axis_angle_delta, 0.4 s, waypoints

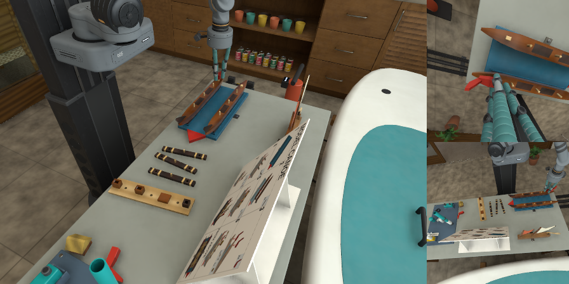R 329 342 86, 0 -1 -100, 87 -50 0, 25. Base. Camera 769 -628 685, -31 66 -68, 90 44 2

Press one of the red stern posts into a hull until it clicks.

position: -0.2 -0.1 -1.6; rotation: 0.90 -0.44 0.01 0.1; gripper: 0.0
